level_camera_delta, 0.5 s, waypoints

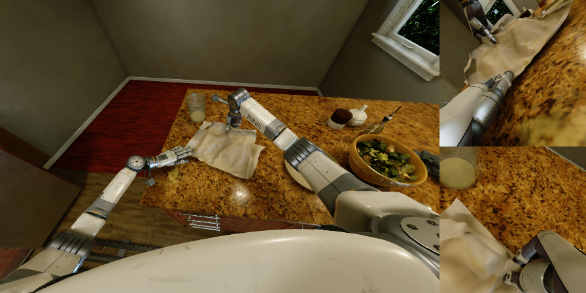R 42 577 546, -22 92 -33, 21 38 90, 0, tips 14 42 126, 19 54 127, 3 48 126, -13 47 122, -28 49 109. L -217 692 396, 29 93 22, -77 36 -53, 30, tips 56 -104 74, 26 -144 96, 4 -153 102, -18 -144 98, -40 -123 85. Base. Head -9 53. Camera 1597, 0 80 60, 100 0 0

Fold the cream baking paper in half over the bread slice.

R500500500t502521492i500483494m501494497l500500500 L503537500499499495501t500500500i501501500m500500500r500500501l500500500 B500500500 E499500
